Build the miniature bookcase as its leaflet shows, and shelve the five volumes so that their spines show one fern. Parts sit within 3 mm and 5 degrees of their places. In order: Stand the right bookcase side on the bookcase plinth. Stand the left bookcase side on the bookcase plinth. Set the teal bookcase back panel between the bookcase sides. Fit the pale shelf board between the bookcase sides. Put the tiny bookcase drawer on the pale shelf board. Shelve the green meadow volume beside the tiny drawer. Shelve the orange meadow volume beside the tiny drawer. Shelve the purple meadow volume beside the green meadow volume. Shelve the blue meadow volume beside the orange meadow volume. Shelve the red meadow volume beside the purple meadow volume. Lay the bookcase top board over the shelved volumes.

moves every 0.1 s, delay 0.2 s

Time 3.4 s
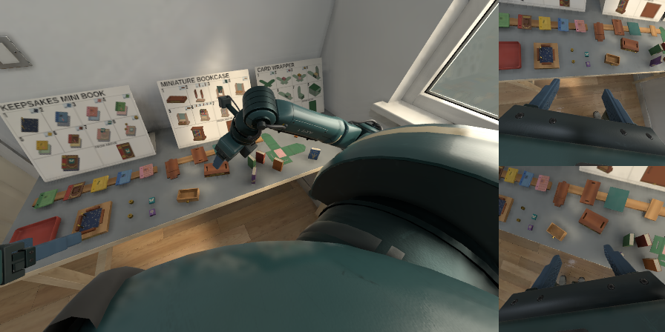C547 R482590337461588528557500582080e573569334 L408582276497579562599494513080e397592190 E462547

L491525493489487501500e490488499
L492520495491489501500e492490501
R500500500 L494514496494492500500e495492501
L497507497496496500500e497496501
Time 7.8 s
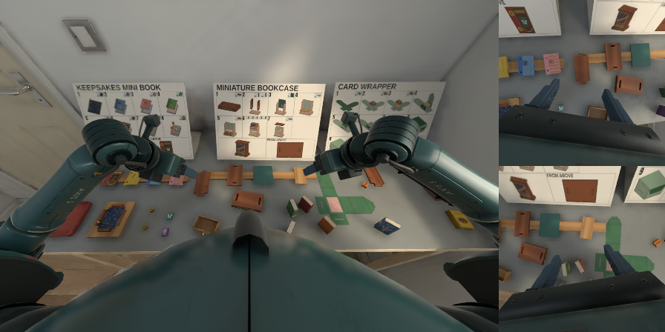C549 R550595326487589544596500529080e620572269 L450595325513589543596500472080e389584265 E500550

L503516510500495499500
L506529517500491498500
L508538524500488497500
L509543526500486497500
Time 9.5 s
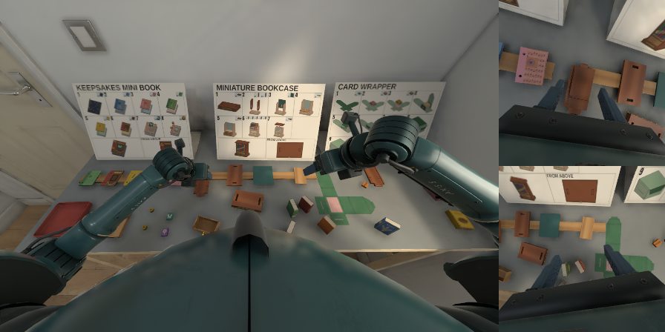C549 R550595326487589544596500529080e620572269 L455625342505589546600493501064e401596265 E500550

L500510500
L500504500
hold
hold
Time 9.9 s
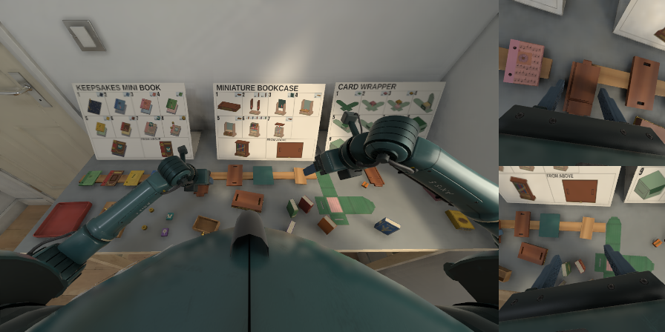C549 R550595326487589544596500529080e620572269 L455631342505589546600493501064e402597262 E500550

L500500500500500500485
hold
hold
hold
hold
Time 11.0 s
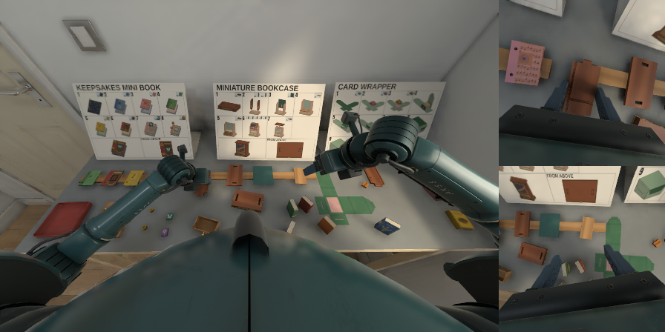C550 R550595326487589544596500529080e620572269 L455629342505589546600493501052e401597263 E500550

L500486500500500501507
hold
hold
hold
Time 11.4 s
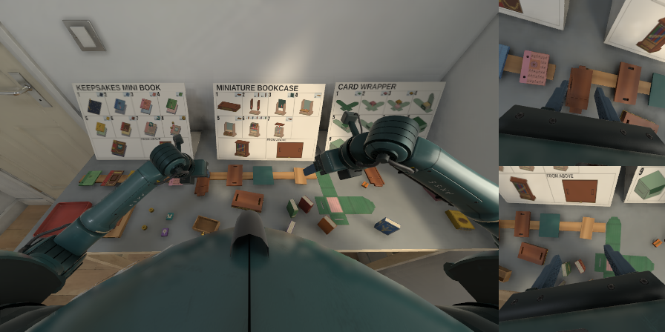C549 R550595326487589544596500529080e620572269 L455620342505589546600494501049e401595266 E500550

hold
hold
L500504500499498499515
L500509500499496499500
L501515500500495500500
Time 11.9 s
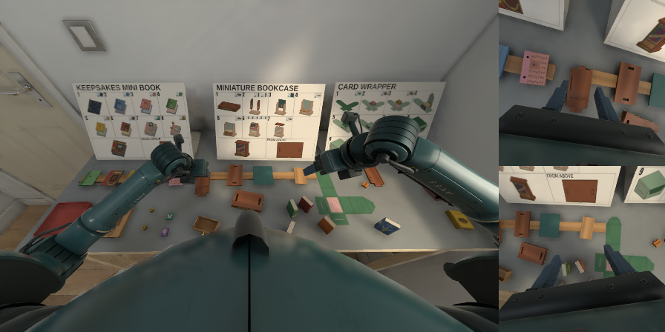C550 R550595326487589544596500529080e620572269 L455620342505589546600494501050e401595266 E500550

L501520499500495500500
L501521499
L500519499
L500513500
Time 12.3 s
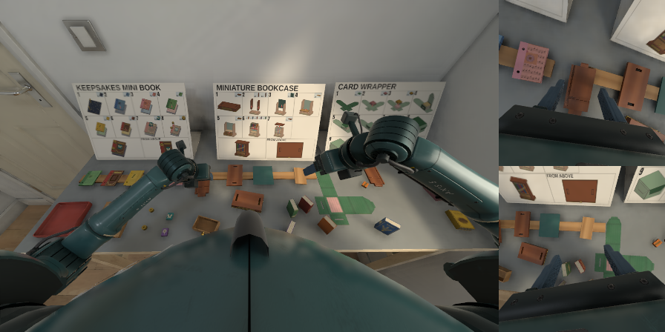C549 R550595326487589544596500529080e620572269 L455627342502589545599493508064e403597265 E500550

L500507500
L500503500
L500501500
hold
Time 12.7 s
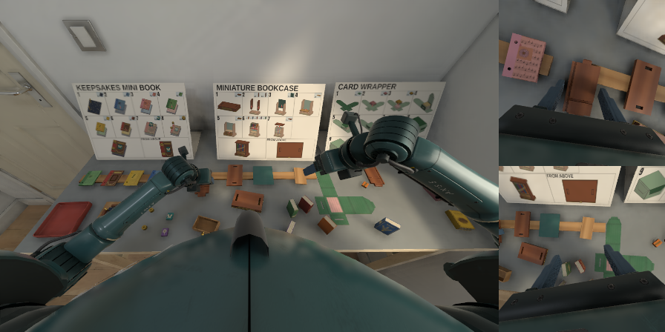C550 R550595326487589544596500529080e620572269 L456632342502589545599493508064e403598263 E500550

L500499500500500500485
hold
hold
hold
hold
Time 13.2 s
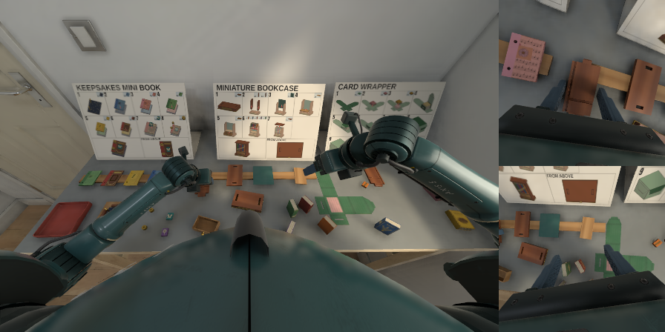C550 R550595326487589544596500529080e620572269 L456632342502589545599493508055e403598263 E500550

hold
L500492500500500500497
L500483500
L500474501
L500472501
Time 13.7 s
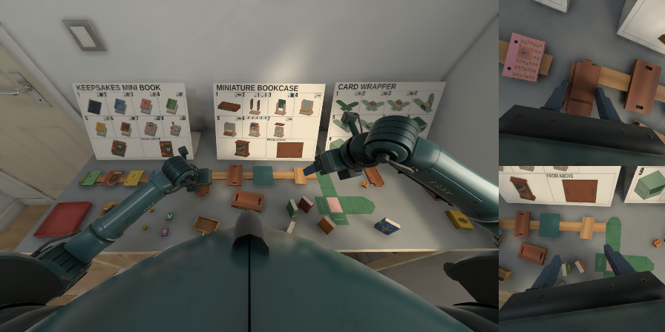C550 R550595326487589544596500529080e620572269 L456631342502589545599493508052e403598263 E500550

L500480501
hold
L500499500
hold
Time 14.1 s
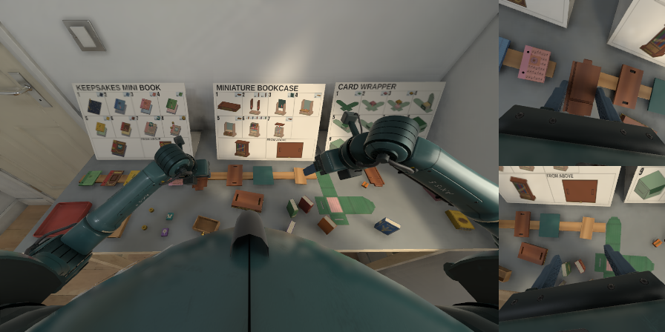C550 R550595326487589544596500529080e620572269 L456621342502589545599493508052e403596267 E500550

R499499500500500500460
R492496501498499503460 L503497499502502499500
R482491503497497506460 L506494499504505498500
R468484506494495510464 L511488499507509497500
R457479508492494513500 L515484499510512496500
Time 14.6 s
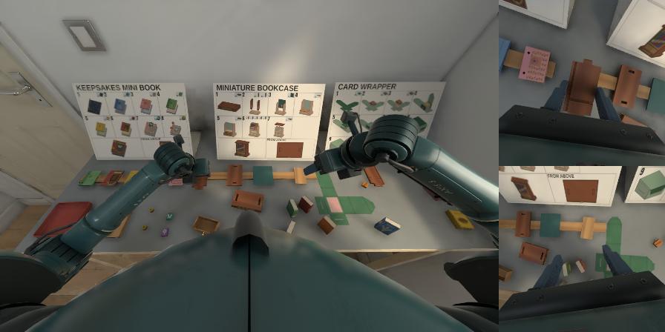C549 R549594326485589543595501530070e619572270 L456620342503589546600493507052e403596267 E500550

R451475509491493515500 L517482498511514495500e491500488
R450474508491493516500 L517482497512515494500
R450473508491493517500 L518481497512515494500
R451474509491493516500 L517481498511514495500
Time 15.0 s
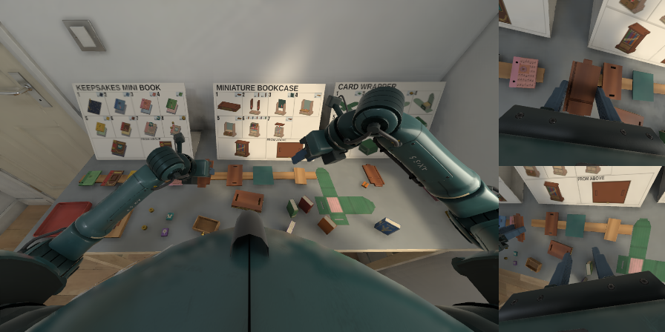C550 R533586329467589531591521536034e609575282 L461614341515582555599488490052e400595264 E500550

R451474509491492516500 L518481497511514495500
R454475508491493515500 L517481497512515494500
R464479506493495512500 L517481496512515494500
R476485504496497509500 L517480496512514494500
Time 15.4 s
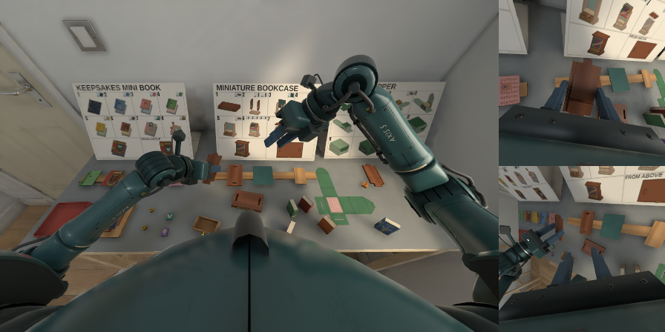C550 R512575332445582515579546541034e594575294 L469606340534570563593485468052e396594260 E500550

R488493502498498505500 L518481495511514494500
L518481495511514495500
L517481496512515495500
L517480495512515495500
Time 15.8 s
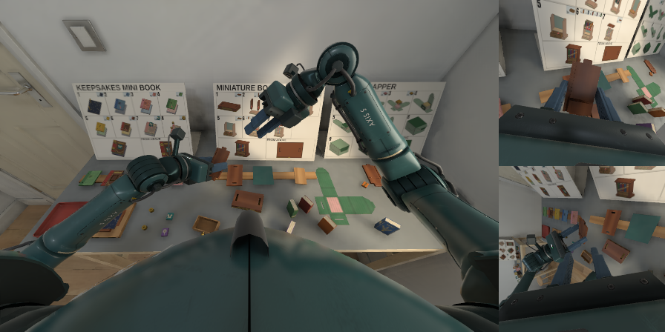C550 R501569334434575505570558541034e586575299 L476598338552555565583485446052e392591257 E500550

L517481495511515494500
L517481495511515494500
L516481495512514495500
L515481494511513495500
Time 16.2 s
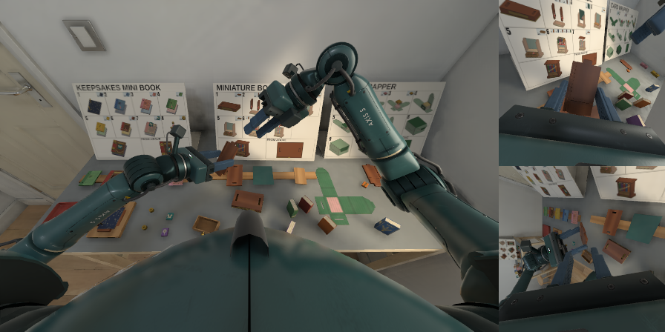C549 R501569334434575505570559541034e586575299 L483590336569540560569490428052e389588258 E500550

L512486495508511496500
L508491497506507497500
L504495499
L502498499501501499500
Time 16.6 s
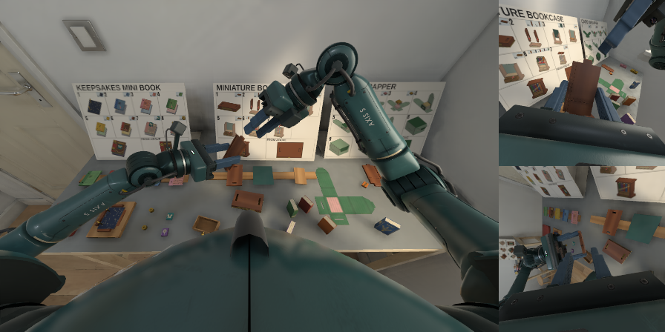C549 R501569334434575505570559541034e586575299 L490582334582527551553498415052e386583261 E500550

hold
hold
R497504499
R493508498500500499500
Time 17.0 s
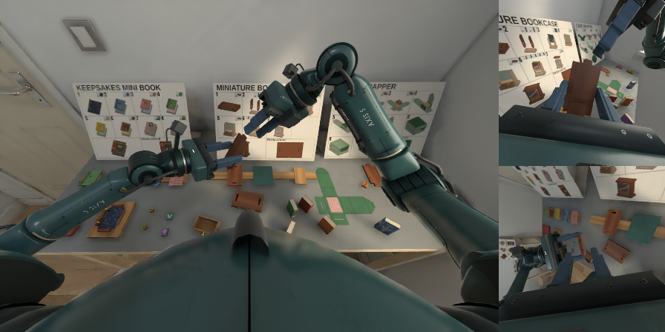C549 R501569334434575505570559541034e586575299 L491581334584524549551500414052e386582262 E500550

R489514497
R486517498500500499500
R485519499
R486517501
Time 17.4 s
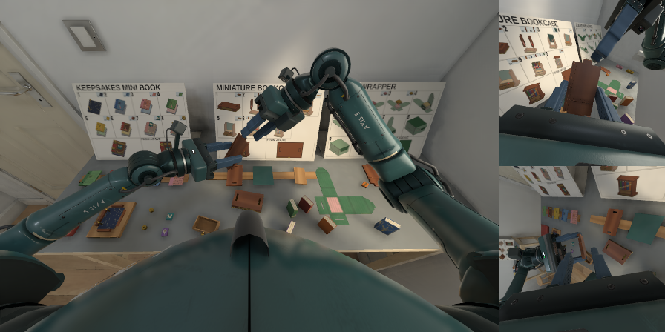C550 R498572333435576505570558541034e584576298 L491581334584524549551500414052e386582262 E500550

R489513501
R493509501
R497505500
R499502500
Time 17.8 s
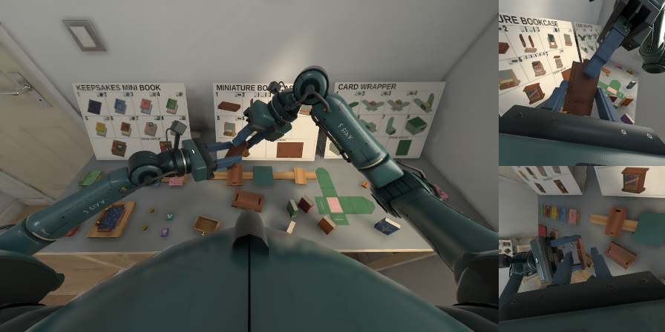C550 R493579333435576505571558541034e581579298 L491581334584524549551500414052e386582262 E500550

hold
R500499500500500500466
hold
hold
R500500500
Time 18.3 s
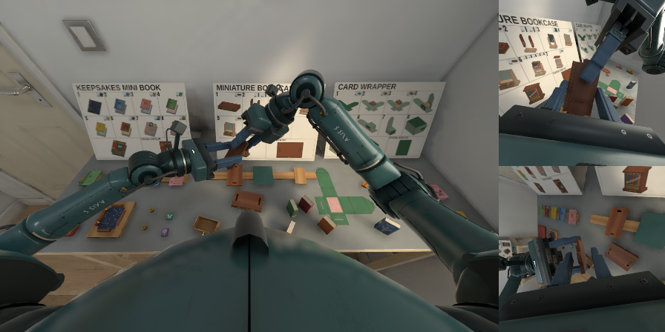C550 R492580333435576505571558541034e581580297 L491581334584524549551500414052e386582262 E500550

hold
hold
L500500500500500500514
hold
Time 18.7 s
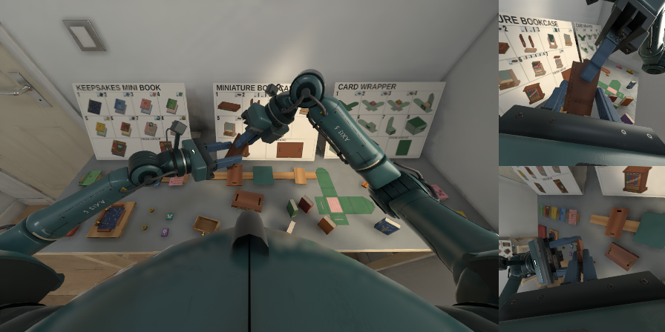C550 R492580333435576505571558541006e581579297 L491581334584524549551500414052e386582262 E500550

hold
hold
hold
hold
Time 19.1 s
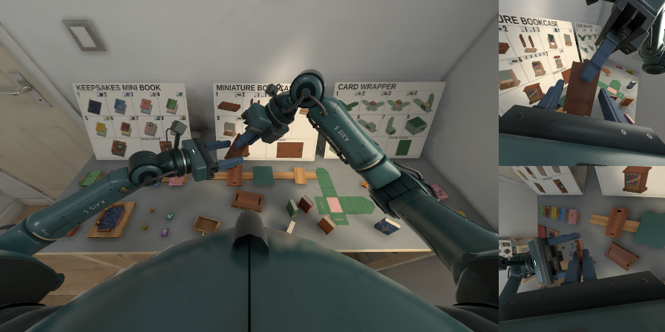C550 R492580333435576505571558541005e581579297 L491581334584524549551500414066e386582262 E500550

R503501501 L493498496
R507504502500502499500 L485496493
R511510500501506495500e504503496 L475497490497497503500
R513515497502510491500 L470500490493493505500
R512518493502512488500 L471505493490490507500
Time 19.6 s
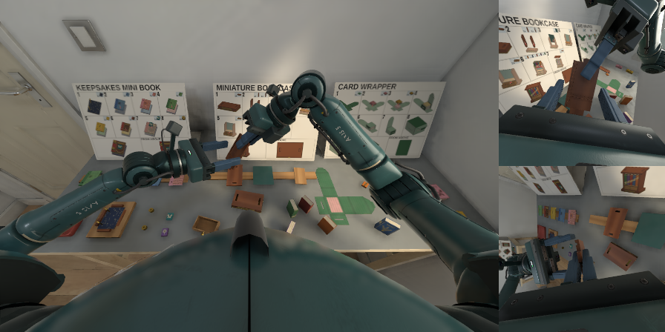C550 R493580334435576505571557540005e582580297 L488581332584524549551500414066e383579260 E500550

R510519490502513487500 L476509499489489508500
R509519489502514487500 L479511503488488509500
R509519489502515487500 L479511503488487510500e499496503
R509518489502514487500 L479510502489487510500
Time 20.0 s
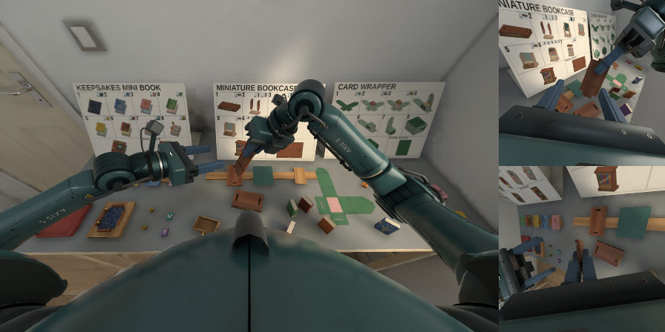C549 R498587332449585517585545529005e584581295 L476582329574538555561495421066e377573253 E500550

R509518488502514487500e496497504 L480510501489488510500
R509518488502514487500e498492507 L480511501488488509500
R509517488502514488500e497488510 L480511501488488509500
R509517488501514488500e494488510 L480511501488488510500
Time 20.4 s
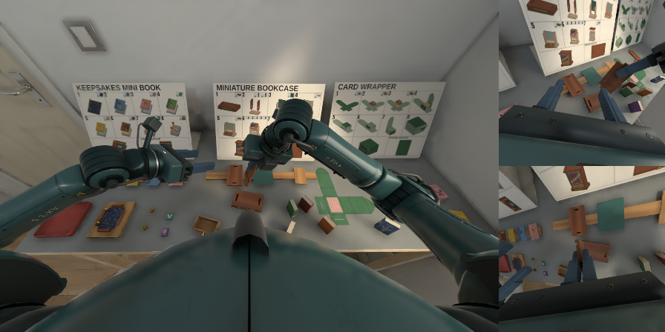C549 R502595327471591529596527512005e583581296 L468587330557557559576492435066e377572255 E500550

R509517487501514488500e491489510 L479511500488488510500
R509518488502513488500e490490509 L479510500488488509500
R508520489502511489500e490492508 L479511500488487509500
R505517494501507493500e494495505 L480510500488488510500
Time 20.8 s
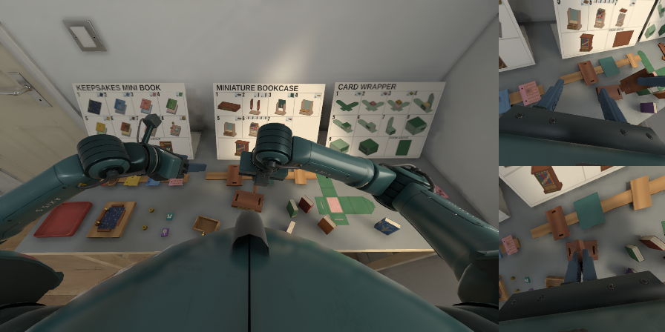C550 R506602322493593535599510492005e580576300 L459591330538573556587493451066e378572259 E500550

R502513498e499496503 L481510499489488510500
R501507500 L485508499491491507500
L490505499494494505500
L494502500
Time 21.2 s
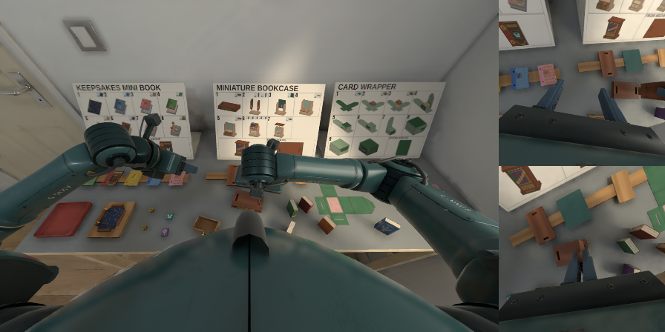C550 R508609319507593537598500481005e578574302 L451596330518586548595498468066e381573265 E500550

L498501500499499501500
hold
hold
R500503500e502497501
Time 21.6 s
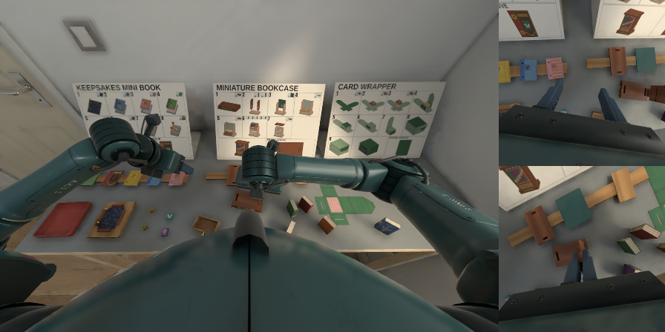C550 R508610319507593537598500481005e578573302 L448597330512589543596500473066e382573267 E500550

R501506501e503495502
hold
R500502500
hold
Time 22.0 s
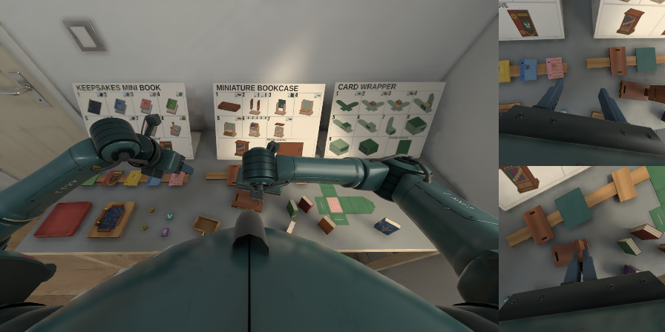C549 R508612319507593537598500481005e579572302 L448597330512589544596500473066e382573267 E500550

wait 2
Re501497501
Re501493503
R500501500
R500503500e502493503
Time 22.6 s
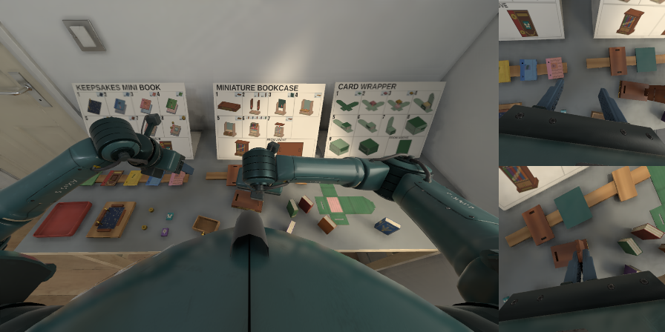C550 R508612319507593537598500482005e579572303 L448597330512589544596500473066e382573267 E500550

R500504500500500501500e502492503
R500504501e502492503
R500506500e501495502
R500506500e500494502
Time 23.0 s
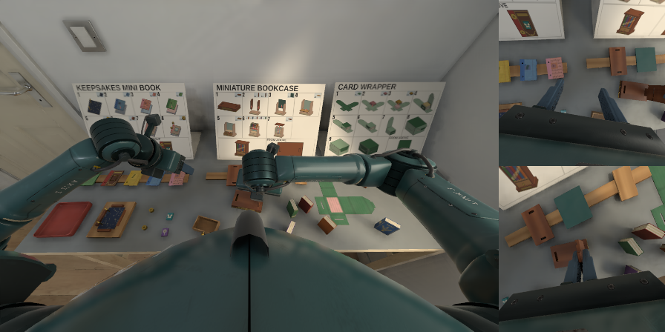C549 R508613319507593537598500481005e580569304 L448597330512589544596500473066e382573267 E500550

R500505500e500497501
R500503500e500500500
R500502500e499501500 L500500500
hold
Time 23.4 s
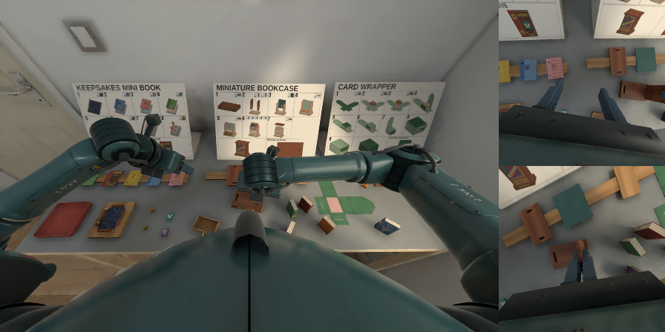C549 R508615319507593537598500481005e580567305 L448597330512589544596500473066e382573267 E500550

hold
hold
R500501500500500500516
hold
hold
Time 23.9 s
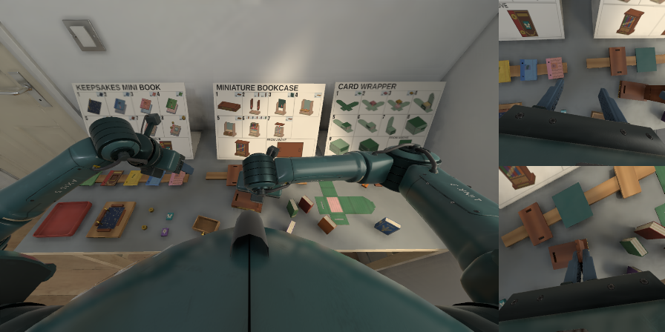C549 R508615319507593537598500481005e580567305 L448597330512589544596500473066e382573267 E500550

hold
hold
hold
R500493500
R500484500500500500540e499487505
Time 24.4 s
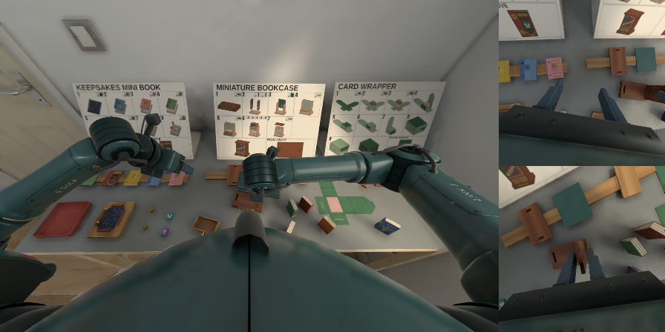C549 R508615319507593537598500481021e580567305 L448597330512589544596500473066e382573267 E500550

R501473501500500500540e501475509
R506467502500500500540e506467509
R524473507500499500533e526472499
R543484512e545479487
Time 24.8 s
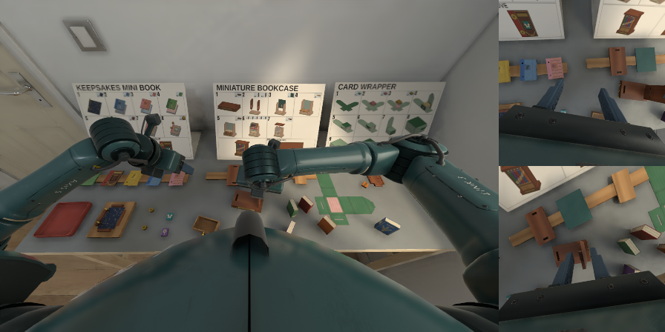C549 R509608319506593537598501482035e580562307 L448597330512589544596500473066e382573267 E500550

R554493515500499500500
R556497516500498500500
R555499516
R555501516500498500500
